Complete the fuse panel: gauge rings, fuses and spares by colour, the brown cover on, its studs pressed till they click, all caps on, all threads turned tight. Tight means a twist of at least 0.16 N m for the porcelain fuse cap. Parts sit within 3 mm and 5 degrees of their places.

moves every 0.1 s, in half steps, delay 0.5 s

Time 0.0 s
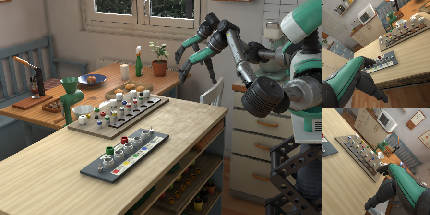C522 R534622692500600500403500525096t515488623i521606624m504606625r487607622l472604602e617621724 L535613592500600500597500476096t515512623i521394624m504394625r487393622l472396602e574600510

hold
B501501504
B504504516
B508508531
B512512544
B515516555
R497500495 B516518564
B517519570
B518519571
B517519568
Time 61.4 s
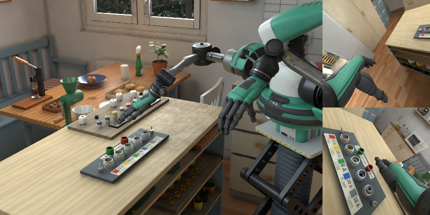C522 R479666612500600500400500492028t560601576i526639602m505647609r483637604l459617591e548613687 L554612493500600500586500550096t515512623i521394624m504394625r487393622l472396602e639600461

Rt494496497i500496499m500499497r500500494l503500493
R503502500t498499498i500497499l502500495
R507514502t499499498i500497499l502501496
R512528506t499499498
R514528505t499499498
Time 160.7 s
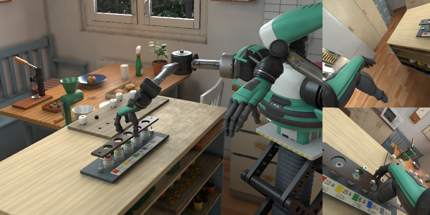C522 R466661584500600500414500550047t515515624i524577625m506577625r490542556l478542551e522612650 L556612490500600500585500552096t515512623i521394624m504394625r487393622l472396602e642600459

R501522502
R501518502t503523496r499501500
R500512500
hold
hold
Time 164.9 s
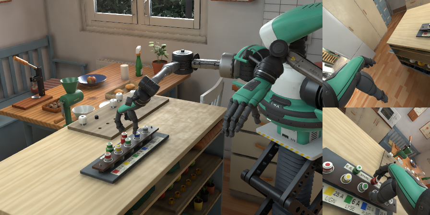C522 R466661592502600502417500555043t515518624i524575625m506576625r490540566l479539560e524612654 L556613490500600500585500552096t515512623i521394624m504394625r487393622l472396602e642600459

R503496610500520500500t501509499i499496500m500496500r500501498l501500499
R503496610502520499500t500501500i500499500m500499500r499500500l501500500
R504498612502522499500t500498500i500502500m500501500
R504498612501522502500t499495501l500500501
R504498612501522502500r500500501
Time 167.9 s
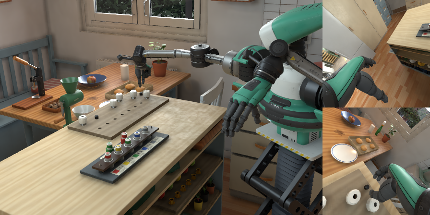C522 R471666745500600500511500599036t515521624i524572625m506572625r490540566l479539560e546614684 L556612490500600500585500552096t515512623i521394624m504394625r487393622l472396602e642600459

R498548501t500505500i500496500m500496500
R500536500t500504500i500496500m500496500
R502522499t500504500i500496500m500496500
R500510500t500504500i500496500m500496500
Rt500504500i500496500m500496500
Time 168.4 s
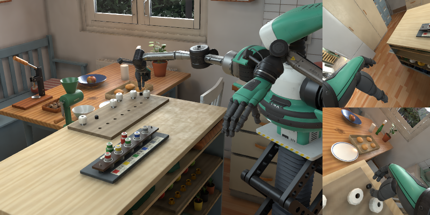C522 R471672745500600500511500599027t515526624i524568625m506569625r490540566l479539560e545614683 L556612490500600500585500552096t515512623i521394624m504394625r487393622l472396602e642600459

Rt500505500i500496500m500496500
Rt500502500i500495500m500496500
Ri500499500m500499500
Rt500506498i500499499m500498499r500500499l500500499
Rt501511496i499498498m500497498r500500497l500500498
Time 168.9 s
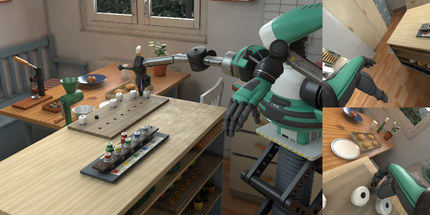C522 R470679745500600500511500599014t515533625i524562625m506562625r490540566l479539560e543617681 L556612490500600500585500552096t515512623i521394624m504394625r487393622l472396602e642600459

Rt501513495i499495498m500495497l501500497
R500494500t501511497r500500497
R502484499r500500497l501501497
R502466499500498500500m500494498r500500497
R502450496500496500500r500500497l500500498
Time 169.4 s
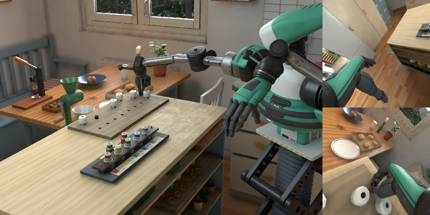C522 R470679745500600500511500599012t515534625i524560625m506561625r490540565l479539559e543617681 L556612490500600500585500552096t515512623i521394624m504394625r487393622l472396602e642600459

R503448478499488498500r500501497l500500498
R507458450499480498500
R512466426500474500500r500501498l500501498
R514474409498468501500e571500541
R516480398497466500500e563506530
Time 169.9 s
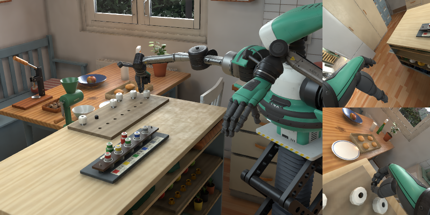C522 R470672744500600500510500600011t516535624i524560625m507561625r490540560l479540555e546615683 L556612490500600500585500552096t515512623i521394624m504394625r487393622l472396602e642600459

R515486394499466498500r500501499l500501499e551508522
R516490395499466498500
R516492395497466500500
R515494394496466498500r499501499
R515494394498466497500
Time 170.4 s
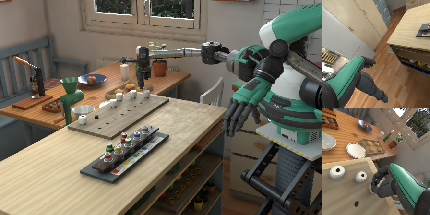C522 R473664727500600501488499599011t516535624i524560625m507561625r490541557l478541552e560613692 L556612490500600500585500552096t515512623i521394624m504394625r487393622l472396602e642600459

R517496392499464498500e512502503
R517498392499464498500e510506503
R515500394499466498500e500504500
R515500394496466498500e493500498
R517502392496466498500e492502499
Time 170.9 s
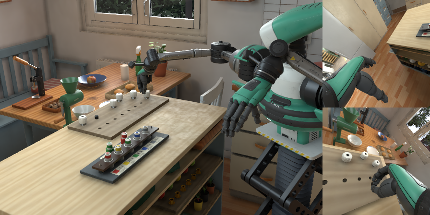C522 R477661699500600501457499590011t516535624i524560625m507561625r490542556l478542551e571613697 L556612490500600500585500552096t515512623i521394624m504394625r487393622l472396602e642600459

R515502394499466498500
R516502395499466498500
R516506395499464498500
R515506396497466500500
R516508398497466500500
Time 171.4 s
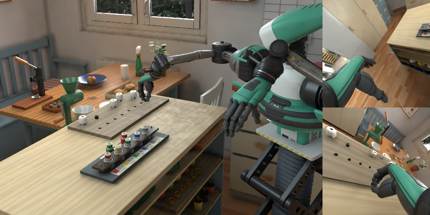C522 R481660670500600500431500572011t516535624i524560625m507561625r490542556l478542551e572614697 L556613490500600500585500552096t515512623i521394624m504394625r487393622l472396602e642600459

R515510404500466500500
R513512418500466500500
R509514436499468498500
R506516461497476500500
R504516482498484501500
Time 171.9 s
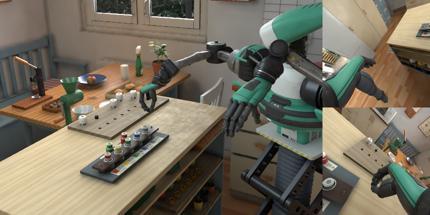C522 R485661641500600500411500546011t516535624i524560625m507561625r490542556l478542551e565613695 L556613490500600500585500552096t515512623i521394624m504394625r487393622l472396602e642600459

R502508493500490500500
hold
hold
R500502500
R501512502501502502500e500506503
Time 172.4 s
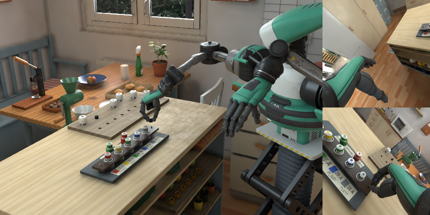C522 R488665624500600500402500520011t516535624i524560625m507561625r490542556l478542551e558612691 L556612490500600500585500552096t515512623i521394624m504394625r487393622l472396602e642600459

R504520502502500503500e500508500
R503520500
R500514500
R500512500
R500510500
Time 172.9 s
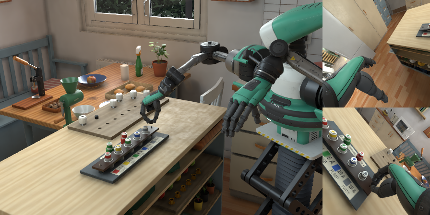C522 R488666623500600501402500518011t516535624i524560625m507561625r490542556l478542551e558612691 L556612490500600500585500552096t515512623i521394624m504394625r487393622l472396602e642600459

hold
hold
hold
R500500500t500505499i500498500m500497499
R500502500t500501500i500500501m500499500
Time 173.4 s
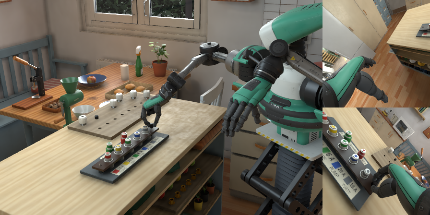C522 R488671623499600502402499517011t516535624i524560625m507561625r490542556l478542551e558613691 L556612490500600500585500552096t515512623i521394624m504394625r487393622l472396602e642600459

Rt500499500i500501500m500501500
Rt500499500i500502500m500502500
Rt500498499i500503499m500503499
Rt500497500i500503500m500503500
R500494500t500493500i500506500m500506500r500500503l500499501
R500488500i500504500m500503500r500499504l501497503
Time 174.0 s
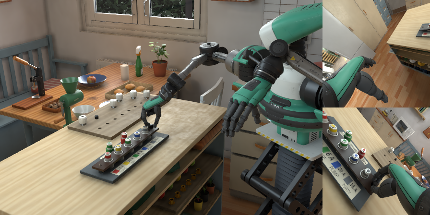C522 R488671623499600502402498517012t515534625i524561626m507561625r490542556l478542551e558613691 L556612490500600500585500552096t515512623i521394624m504394625r487393622l472396602e642600459

R501480502m500502500r501497504l501498505
R500474500r500499505l501499503
R500482500r500500504l500500502
Rr500501503l500500502
Rr500500502
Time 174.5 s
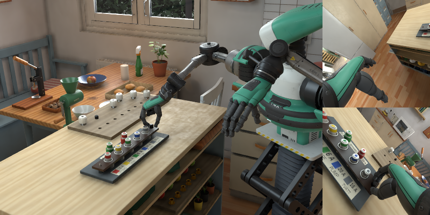C522 R488671623499600502402499517023t515529625i524566625m507567625r490542558l478541552e558613691 L556612490500600500585500552096t515512623i521394624m504394625r487393622l472396602e642600459

Rr500500502l501500502
Rt500504500i500498500m500498500l501500502
R496498501499502498500t500506500i500496500m500495500r500500501
R490498503498502497500l500500501
Rt500505500i500496500m500495500
Rt500505500i500496500m500495500
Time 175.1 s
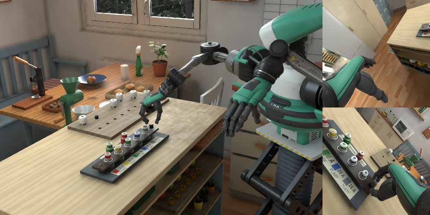C522 R488667623499600502402499517027t515526625i524567625m507568625r490541564l478539558e558613692 L556612490500600500585500552096t515512623i521394624m504394625r487393622l472396602e642600459

R500500500t500505500i500496500m500495500
Rt500505500i500495500m500495500
R500502500t500505500i500496500m500495500
R500504500t500505500i499495500m500495500
R500508500t500505500i499495500m500495500
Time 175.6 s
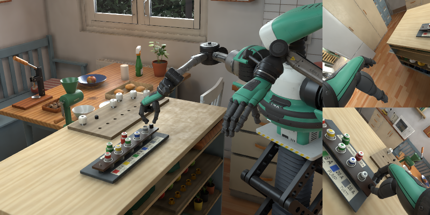C522 R487667624500600500402500518014t515533625i524562625m507562625r490540566l479539559e558613691 L556612490500600500585500552096t515512623i521394624m504394625r487393622l472396602e642600459

R500510500i500495500m500496500
R501516502t500502499i500499500m499500500
R501520502t501508497i499498499m499498498r500500499l500500499
R501526502r500500498l500501498
R498526501t501509497m500497499r500500497
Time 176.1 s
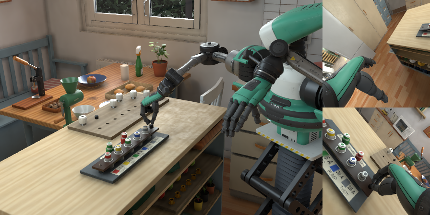C522 R487668624500600500402500518000t516541625i524556625m507554625r490540566l479539559e558613691 L556612490500600500585500552096t515512623i521394624m504394625r487393622l472396602e642600459

Rl501501498
hold
R497518502
R498510501
R498498501
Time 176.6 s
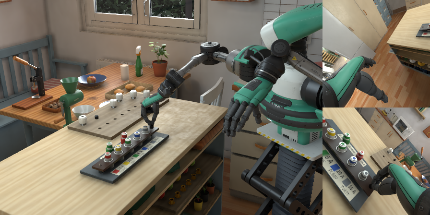C522 R487668623499600500402499518000t514541625i523552625m506553625r490541564l478540558e558613691 L557612490499600500585501552096t515512623i521394624m504394625r487393622l472396602e642600459

R498486501
R498486501r500500499l500500499
Rt501507498i500498499m500497499
Rt501508497r500501499
R500498500t501509497i500497499m500496498r500501499l500500499
R498496501i499497499r500501499
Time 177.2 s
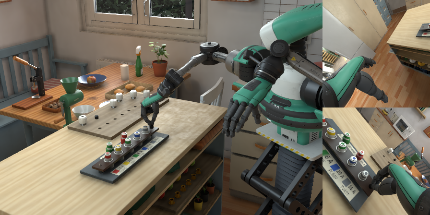C522 R487668623501600501402500518000t515541624i523552625m506553625r490540563l479540557e558613691 L556613490500600500585500552096t515512623i521394624m504394625r487393622l472396602e642600459

R494484505t501501499i500502500m500502499r499500500l500500501
R484474512500502500500t500488501i501512501m500513501r500500502
R464472525500506500500t500478501i501518501m500515501r500501503l500500502
R440478537500508500500t499479501i500516501m500517501r500500502l500500502
R423484548500508500500i499509500r500500502
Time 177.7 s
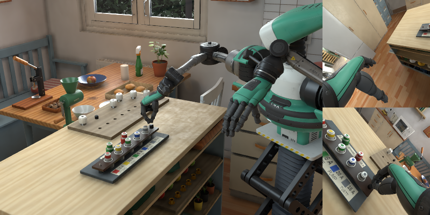C522 R487666624500600500402500518000t515544624i524553625m507552625r490541561l479540555e558613691 L556612490500600500585500552096t515512623i521394624m504394625r487393622l472396602e642600459

R414490555500508500500l500500501
R412492559500510503500r500499501
R410496560500510503500r500499501l501500501
R410498560501508502500
R410500560501508502500l500499501
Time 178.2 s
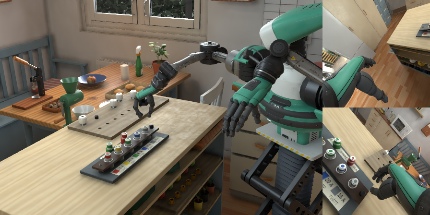C522 R477660630501600500403500523032t515524625i524571626m507570626r490542564l478540558e556612690 L556612490500600500585500552096t515512623i521394624m504394625r487393622l472396602e642600459

R409504559501510502500r500500501l500499501
R409508559501510502500e454498462
R410512560502510503500e452498453
R413512558502508503500e445498444
R424518549501508502500
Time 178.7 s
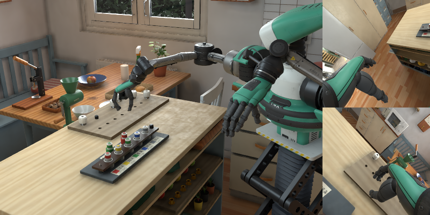C522 R455659645501600500404501530037t515521625i523572626m507573626r490540565l479540559e549612686 L556612490500600500585500552096t515512623i521394624m504394625r487393622l472396602e642600459

R437518540501510504500
R459522528502508503500
R476520518502506503500
R489512508
hold
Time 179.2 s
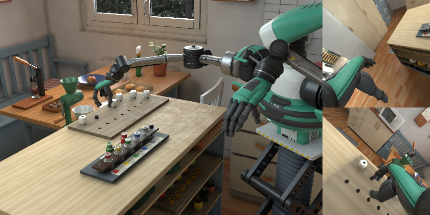C522 R431662661502600500407502538037t515521625i523572626m507573626r490540566l478539560e536612673 L556612490500600500585500552096t515512623i521394624m504394625r487393622l472396602e642600459

hold
hold
R502518499t500506500i500494500m500494500
R504538499
R504546499t500506500i500493500m500494500
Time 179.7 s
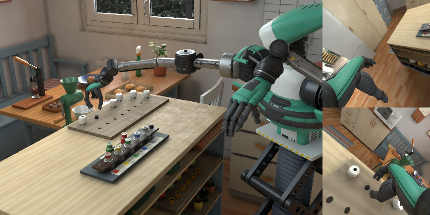C522 R420666667500600500410500543037t515521625i523572626m507573626r490540566l478539560e528614662 L556612490500600500585500552096t515512623i521394624m504394625r487393622l472396602e642600459

R503544500t500505500i500493500m500494500
R502534499t500505500i500493500m500494500
R502522499t500505500i500493500m500494500
Rt500505500i500493500m500494500
R500502500t500505499i500493499m500494499
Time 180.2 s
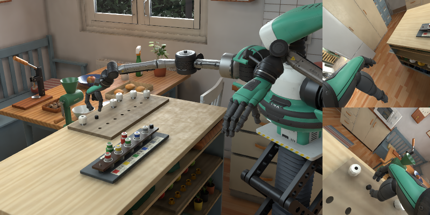C522 R421671667500600500410500543028t515525625i523568626m507568626r490540566l478539560e528616662 L556612490500600500585500552096t515512623i521394624m504394625r487393622l472396602e642600459

Rt500504499i500497499m500498499
Rt501509497i499497498m499497498r500500498l501500499
Rt501513496i499496498m499496497r500500497l501500497
Rt501513496i499495498m499494497r500500497
R500498500i499494498r500500497l501500497
